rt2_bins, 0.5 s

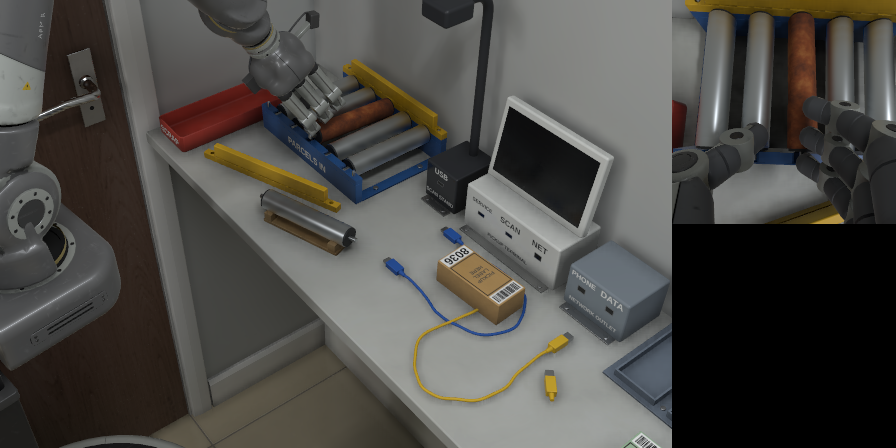R 631 28 102, 49 -7 -87, -15 -99 0, 29, tips 0 -27 176, 30 25 178, 0 25 179, -30 24 177. Camera -242 -946 978, 52 54 -66, 72 -70 -2

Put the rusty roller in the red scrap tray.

0 125 123 123 128 128 128 207 128 128 128 128 128 128 128 128 128 128 129 129
